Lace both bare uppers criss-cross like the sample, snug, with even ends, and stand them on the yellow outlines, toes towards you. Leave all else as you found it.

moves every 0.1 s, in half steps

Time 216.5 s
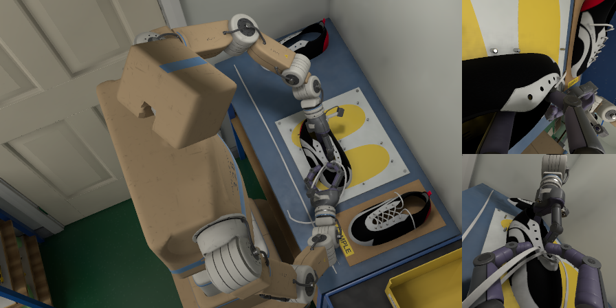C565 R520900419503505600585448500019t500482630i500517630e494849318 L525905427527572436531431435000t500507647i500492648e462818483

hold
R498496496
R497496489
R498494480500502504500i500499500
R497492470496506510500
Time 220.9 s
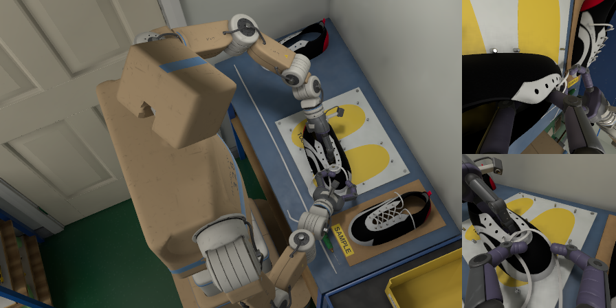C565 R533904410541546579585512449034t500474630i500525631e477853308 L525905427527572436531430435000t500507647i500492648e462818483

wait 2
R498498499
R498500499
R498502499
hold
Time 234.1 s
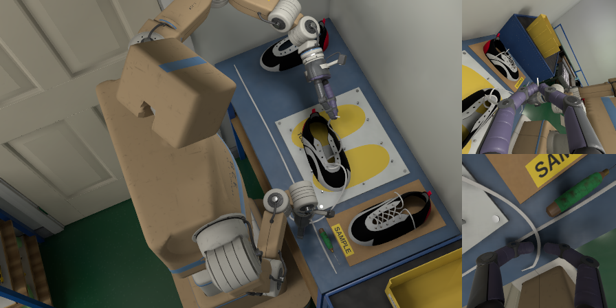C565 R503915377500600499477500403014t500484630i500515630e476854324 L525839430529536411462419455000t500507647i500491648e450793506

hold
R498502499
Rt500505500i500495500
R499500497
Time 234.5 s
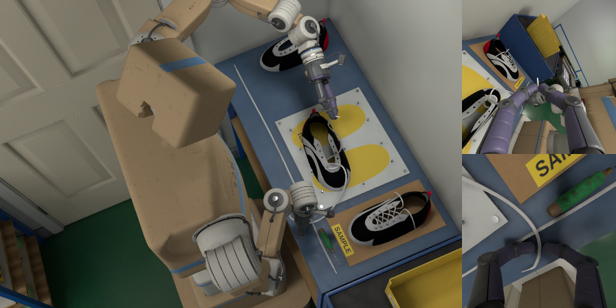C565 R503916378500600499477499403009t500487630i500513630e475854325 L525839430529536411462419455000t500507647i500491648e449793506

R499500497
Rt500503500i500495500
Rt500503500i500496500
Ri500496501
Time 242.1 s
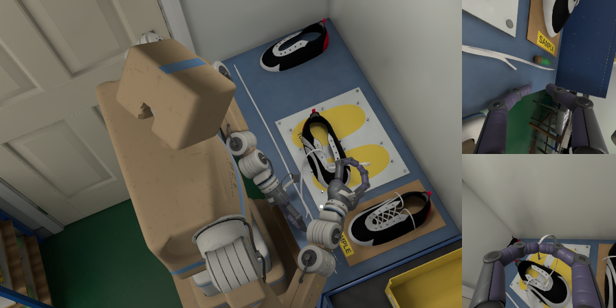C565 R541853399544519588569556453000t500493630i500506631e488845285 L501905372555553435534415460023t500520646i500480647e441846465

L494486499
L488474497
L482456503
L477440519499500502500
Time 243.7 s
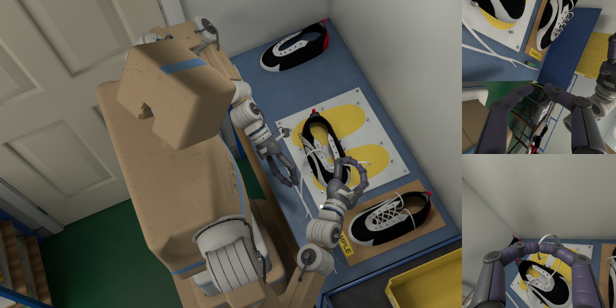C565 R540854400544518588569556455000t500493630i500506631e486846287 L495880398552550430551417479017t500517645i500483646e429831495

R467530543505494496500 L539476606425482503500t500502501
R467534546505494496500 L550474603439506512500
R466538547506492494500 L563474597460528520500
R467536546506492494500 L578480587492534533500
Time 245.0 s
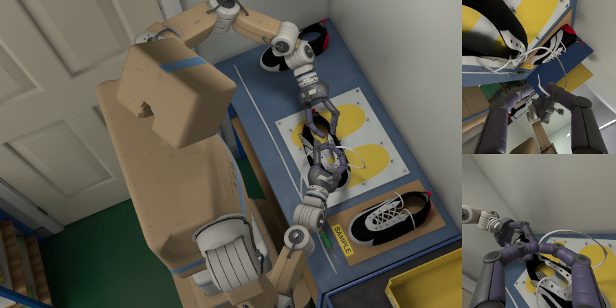C565 R527868419536508593576554465000t500493630i500506631e480852303 L523875434531545417580440497020t500518646i500482646e450812499

hold
hold
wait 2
L505508489478508501500
L511520478460514501500
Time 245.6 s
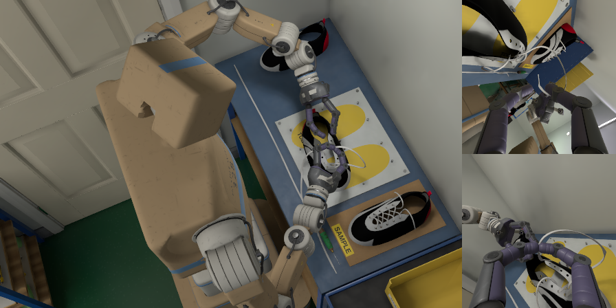C565 R527868419536508593576554465000t500493630i500506631e480852302 L523875434531544416580439497020t500518646i500482646e452813496

L512524472457514502500
L514520473467508501500
L509514473474506500500e546546383
L503506469486504501500e529534414
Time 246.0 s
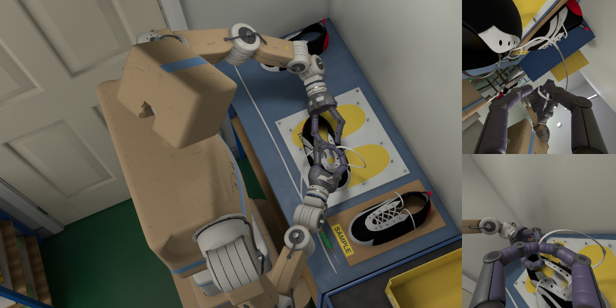C565 R527868419536508593576554465000t500493630i500506631e480852302 L526879428522518404581442508020t500518646i500482646e463824475

L500502469t500495500i500505500e510516457
L500498481e504506486
L498498492t500495500i500505500e503504495
Lt500495500i500505500e503502499
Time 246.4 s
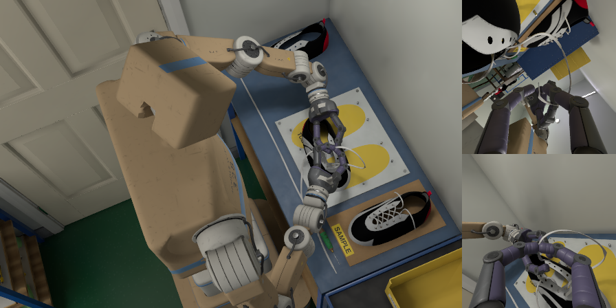C565 R527868419536508593576554465000t500493630i500506631e480852302 L526880424521516403581442508011t500514646i500486647e464825470

Lt500495500i500505500
Lt500495500i500505500
Lt500495500i500505500
Lt500495500i500505500
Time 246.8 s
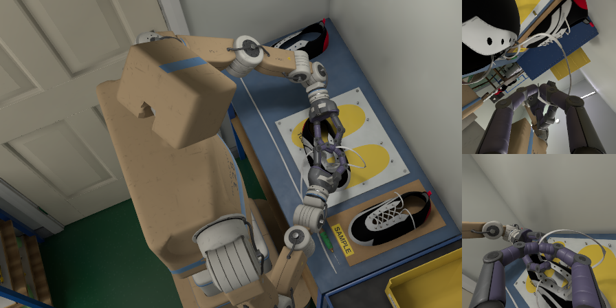C565 R527868419536508593576554465000t500493630i500506631e480852302 L526880424521516403581442508001t500508646i500491647e464825470

Lt500494500i500506500
Lt500493499i500507499
Li500508499
Lt500493497i500509496
Lt500490495i500515493
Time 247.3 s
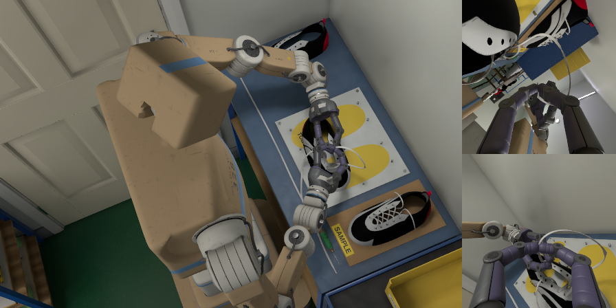C565 R527868419536508593576554465000t500493630i500506631e480852302 L526880424521516404581442508000t500505648i500492649e464825470

Lt500485493i500521489
Lt500486493
hold
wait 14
L493494500
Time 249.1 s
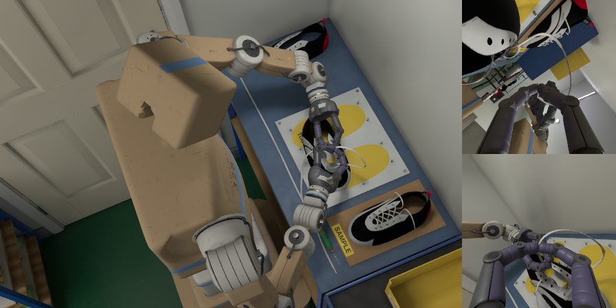C565 R527868419536508593576554465000t500493630i500506631e480852302 L526880424521516404581442508000t500504647i500493648e464825470

hold
hold
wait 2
Ri500493496
Rt500504498i500494497
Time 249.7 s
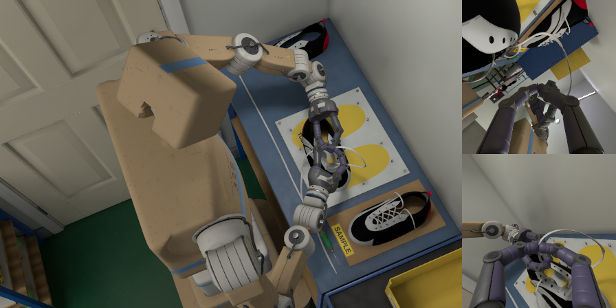C565 R527868419536508593576554465000t500493630i500506631e480852302 L526880424521516404581442508000t500504647i500493648e464825472

Rt500503498i500495497
Ri500495498
Rt500502499i500496498
hold
hold
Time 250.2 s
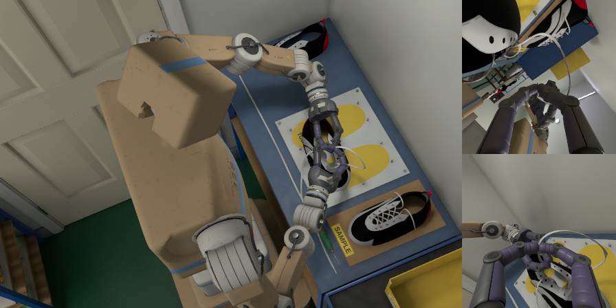C565 R527868419536508593576554465000t500492630i500506631e480852302 L526880424521516404581442508000t500504647i500493648e464825472

L493496496503496523500
L487494494504490547500
Ri500497498 L482494496506484567500
L479494496508482575500
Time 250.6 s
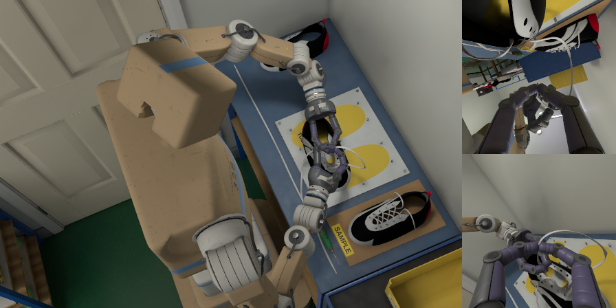C565 R527868419536508593576554465000t500492630i500506631e480852302 L524880423522527406595474514000t500504647i500493648e461822480

L480494495508482575500
L481492493509484573500
L484492492507484572500
L484492495507484572500
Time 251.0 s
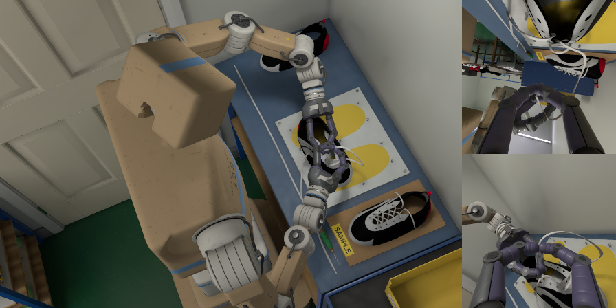C565 R527868419536508593576554465000t500492630i500506631e480852302 L520880423514543411594523526000t500504647i500493648e460818485

L487492494508484571500
L491490495508482571500
L493488496509482573500
L493490496507484572500e562460437
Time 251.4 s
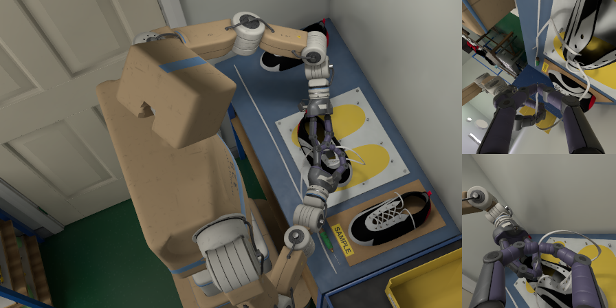C565 R527868419536508593576554465000t500492630i500506631e480852302 L519879422503552414571559538000t500504647i500493648e467813480

L496490495505488550500e547470447
L497492498504494524500
hold
hold
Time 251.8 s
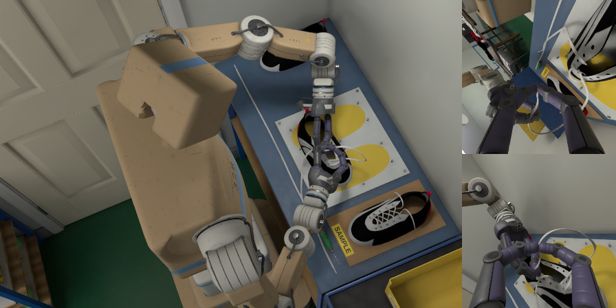C565 R527868419536508593576554465000t500492630i500506631e480852302 L518878422495554416553572544000t500504647i500493648e473809473

L495496497500500500500
hold
hold
hold
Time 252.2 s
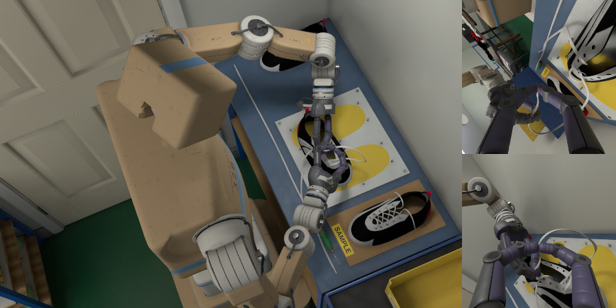C565 R527868419536508593576554465000t500492630i500506631e480852302 L518878422495554416553572544000t500504647i500493648e473809473

hold
hold
hold
Rt500504498i500494497
Rt500506497i500491495
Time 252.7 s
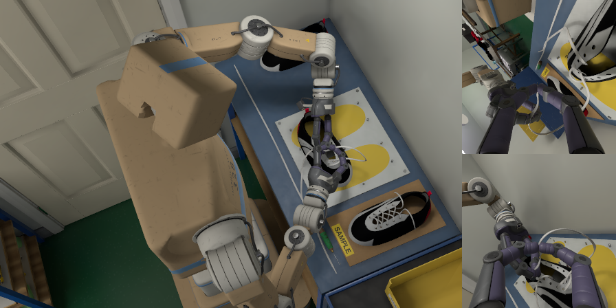C565 R527868419536508593576554465000t500493630i500506631e480852302 L518878422495554416553572544000t500504647i500493648e473809473

Rt500506496
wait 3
Lt500489494i500518491
Lt500499497i500507495
Lt500511499i500494498
Lt500514500i500489499
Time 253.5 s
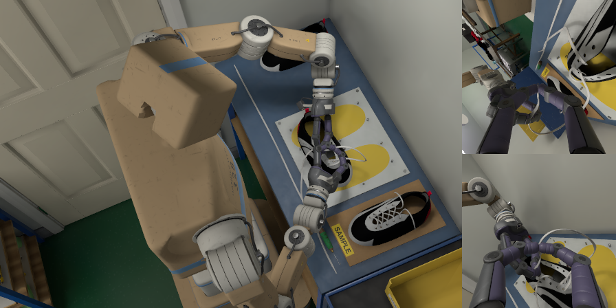C565 R527868419536508593576554465000t500493630i500506631e480852302 L518878422495554416553572544000t500507646i500493646e473809473

Lt500514500i500487500
Lt500507500i500492500
Lt500502500i500497500
hold
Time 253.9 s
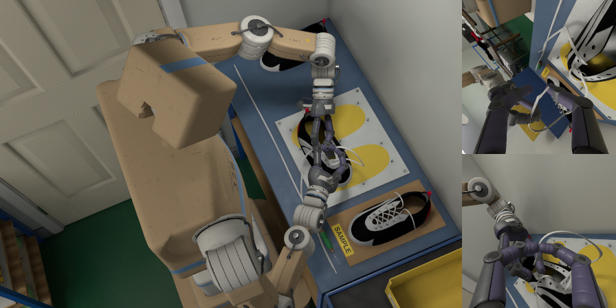C565 R527868419536508593576554465000t500493630i500506631e480852302 L518878422495554416553572544021t500519646i500482646e473809473

hold
hold
L496494502
L496490510
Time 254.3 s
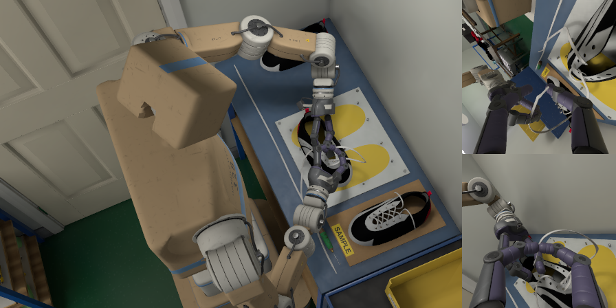C565 R527868419536508593576554465000t500493630i500506631e480852302 L518878422495554416553572544021t500519646i500482646e473809473

L495482523
L496472537
L497472536
hold
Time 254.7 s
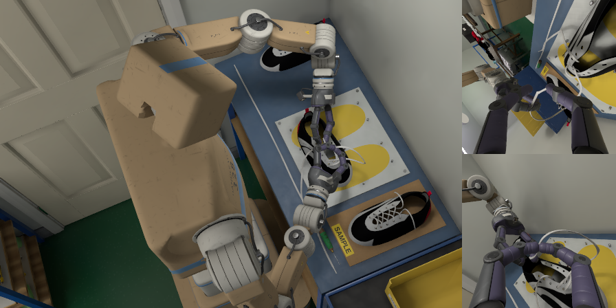C565 R527868419536508593576554465000t500493630i500506631e480852302 L519874429496554416553572544021t500519646i500482646e473806476

L496494502
hold
hold
hold
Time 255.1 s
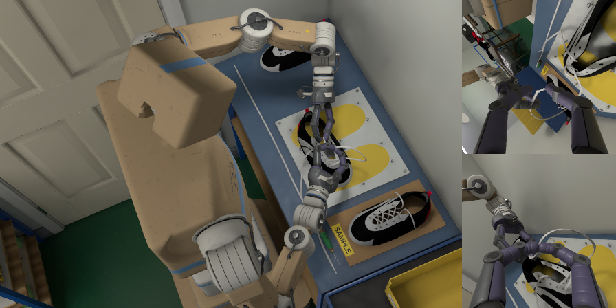C565 R527868419536508593576554465000t500493630i500506631e480852302 L519874429495554416553572544021t500519646i500482646e473805476

hold
hold
hold
L500500504
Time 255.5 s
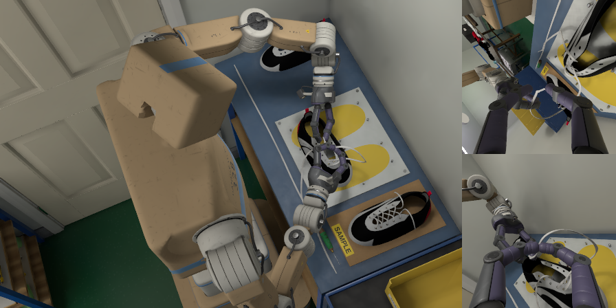C565 R527868419536508593576554465000t500493630i500506631e480852302 L519874429495554416553572544021t500519646i500482646e473805476

L502498513
L503486530
L501474540501502498500
L496484530507514481500
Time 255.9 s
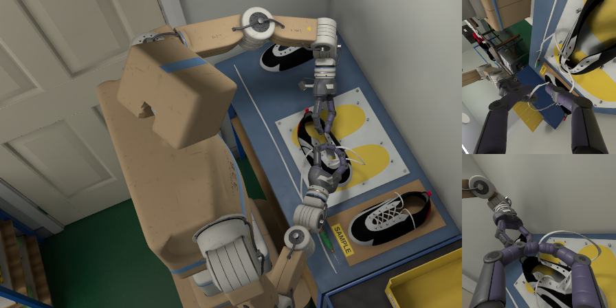C565 R527868419536508593576554465000t500493630i500506631e480852302 L520871436495555416555571544021t500519646i500482646e474803476

L488504504513530463500
L481520486520542449500
L475524480524546442500
L472524481526548438500
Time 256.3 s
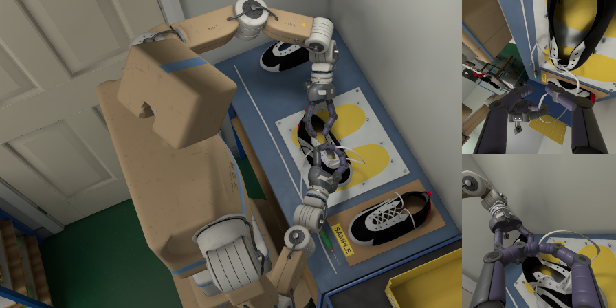C565 R527868419536508593576554465000t500493630i500506631e480852302 L517876434495568427587539530021t500519646i500482646e470801483

L471524482524548437500
L472526481524548437500
L472526481525548436500
L474526482526548434500
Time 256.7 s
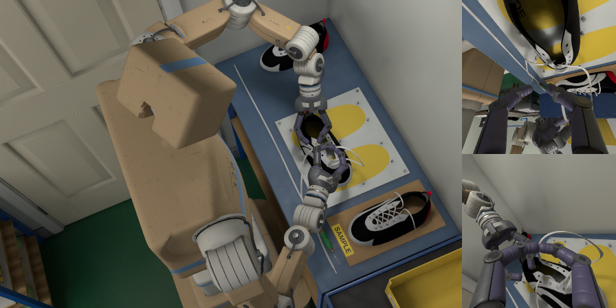C565 R527868419536508593576554465000t500493630i500506631e480852302 L512882431505579440600493499021t500519646i500482646e463801493

L473528483527548432500
L480520487518534452500
L488510493508518475500
hold
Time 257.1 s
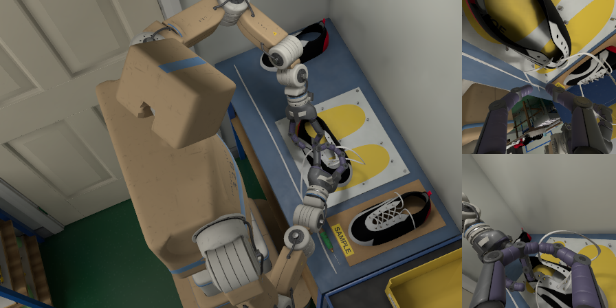C565 R527868419536508593576554465000t500493630i500506631e480852302 L509886429517582446591466476021t500519646i500482646e458803497

hold
hold
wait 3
L500500500
hold
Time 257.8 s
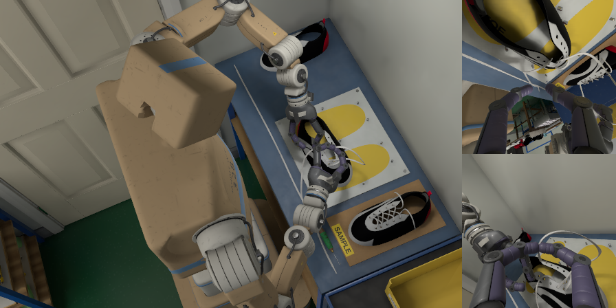C565 R527868419536508593576554465000t500493630i500506631e480852302 L509887430517582446591466477021t500519646i500482646e458803497

hold
hold
hold
R508504502495508516500 L498496499501484498500
R517512506486520534500e494504522 L500494500503470499500
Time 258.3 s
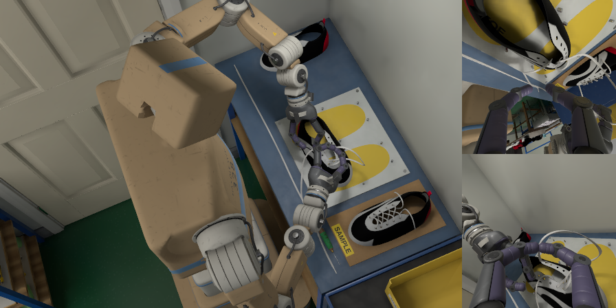C565 R528869419537511592574557463000t500493630i500506631e479853303 L509887430519582447592465480021t500519646i500482646e457803498

R525518508481528550500 L497494501501476498500
R530520512477534561500 L500496500501490498500
R538524514474538569500
R543526514473542570500e498498602
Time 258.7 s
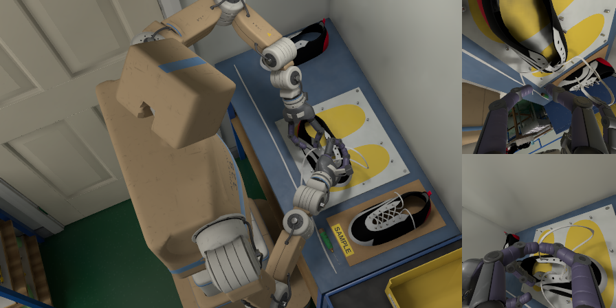C565 R535874421546541579535573441000t500493630i500506631e478854314 L509886430526583450593465490021t500519646i500482646e455804499

R541530513474540566500
R535532512476536563500
R528532508480526549500
R520532505486518534500e527480556
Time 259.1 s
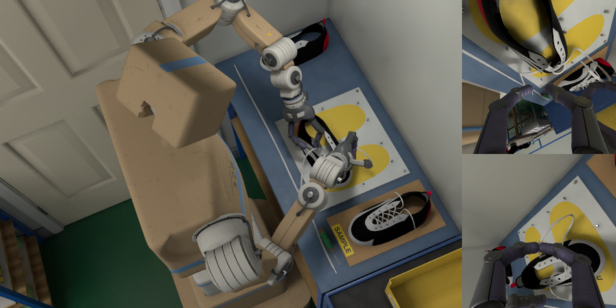C565 R543882424539570559488568428000t500493630i500506631e480851334 L510886430525583450593465490021t500519646i500482646e455804499

R510534504492510516500
R503534499
R497522498
R497510498
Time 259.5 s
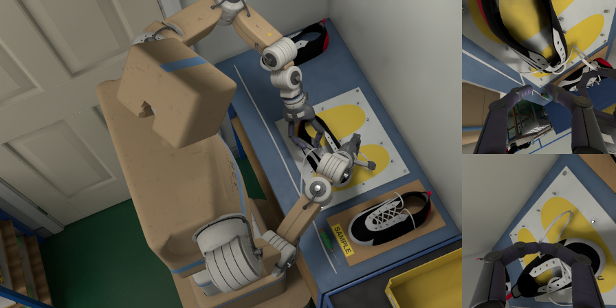C565 R544889424536575555480564426000t500493630i500506631e482849337 L510886430526583450593465490021t500519646i500482646e455804499

hold
hold
hold
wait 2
R500496496 L498498496
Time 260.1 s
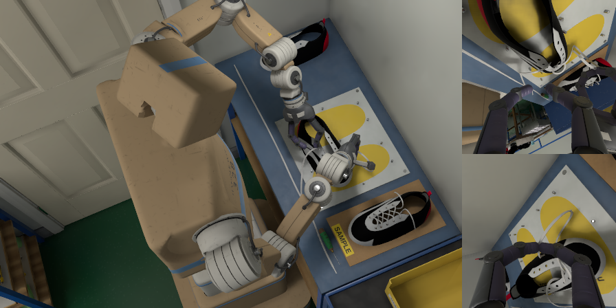C565 R544889425536575555480564426000t500493630i500506631e482849337 L510886430526583450593465490021t500519646i500482646e455804499

hold
hold
hold
R488492488
R479490480e474508493
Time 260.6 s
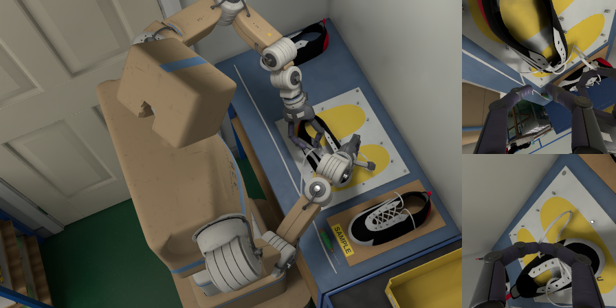C565 R543889424536575555480564426000t500493630i500506631e481850336 L509887430525583450593465490021t500519646i500482646e455804499

R476494478e466508494
R479498480e473506495
R485500486
hold
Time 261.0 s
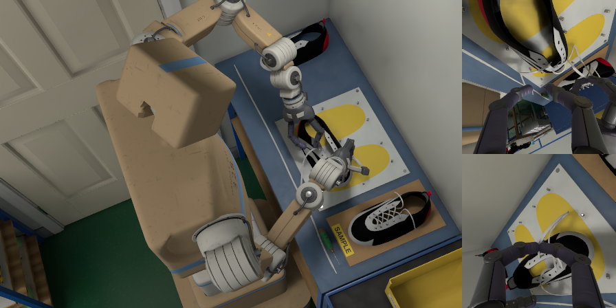C565 R539888420536575555480564426000t500493630i500506631e476851335 L509887430526583450593465490021t500519646i500482646e455804499

hold
R499498497
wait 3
R499500497
R499502497e493498507
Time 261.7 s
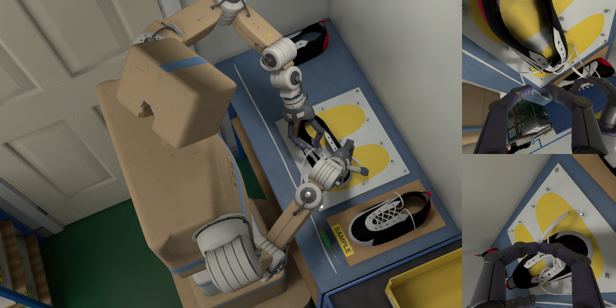C565 R539889420536575555480564426000t500493630i500506631e475851334 L509887430525583450593465490021t500519646i500482646e455804499

R498504496
R499498497
R499494497
hold
